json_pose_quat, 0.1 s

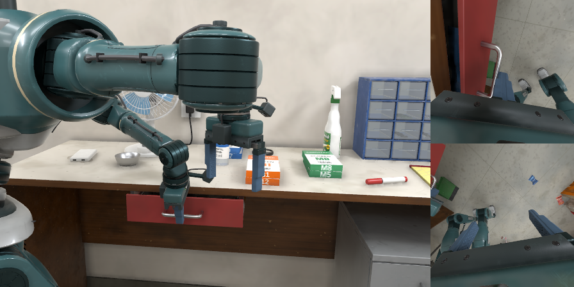R 298 -358 238, 0 0 -100, 0 -100 0, 110. L 396 -80 34, 21 16 -96, -78 -57 -26, 0. Base. Camera -247 -827 469, 71 67 -22, 69 -72 1
{"right": {"position": [0.298, -0.358, 0.238], "rotation": [0.000, 1.000, 0.000, 0.001], "gripper": 0.110}, "left": {"position": [0.396, -0.080, 0.034], "rotation": [0.119, -0.883, 0.451, -0.060], "gripper": 0.000}, "base": [0.000, 0.000, 0.000]}

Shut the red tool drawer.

{"right": {"position": [0.298, -0.357, 0.238]}, "left": {"position": [0.411, -0.071, 0.034], "rotation": [0.134, -0.881, 0.449, -0.068]}}
